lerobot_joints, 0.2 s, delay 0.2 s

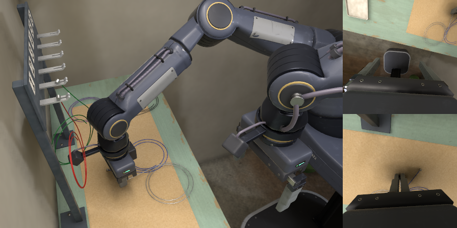R joints 17 66 26 53 -47 69 9, 641 -267 14, 0 0 -100, 7 -100 0, 5. L joints -39 38 -6 85 -14 69 41, 446 -21 214, 0 0 -100, 0 -100 0, 110. Torso joints 527. Camera 728 180 671, -33 -64 -69, -89 46 0
{"right_j1.pos": 17.1, "right_j2.pos": 66.3, "right_j3.pos": 25.5, "right_j4.pos": 52.7, "right_j5.pos": -47.2, "right_j6.pos": 68.6, "right_j7.pos": 9.2, "right_grip.pos": 4, "left_j1.pos": -39.2, "left_j2.pos": 38.1, "left_j3.pos": -5.9, "left_j4.pos": 85.2, "left_j5.pos": -13.9, "left_j6.pos": 68.9, "left_j7.pos": 40.6, "left_grip.pos": 100, "t1.pos": 526.7}

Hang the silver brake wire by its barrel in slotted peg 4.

{"right_j1.pos": 20.1, "right_j2.pos": 56.1, "right_j3.pos": 27.1, "right_j4.pos": 66.0, "right_j5.pos": -48.4, "right_j6.pos": 62.8, "right_j7.pos": 18.1, "right_grip.pos": 0, "left_j1.pos": -39.2, "left_j2.pos": 38.1, "left_j3.pos": -5.9, "left_j4.pos": 85.2, "left_j5.pos": -13.9, "left_j6.pos": 68.9, "left_j7.pos": 40.6, "left_grip.pos": 100, "t1.pos": 526.7}
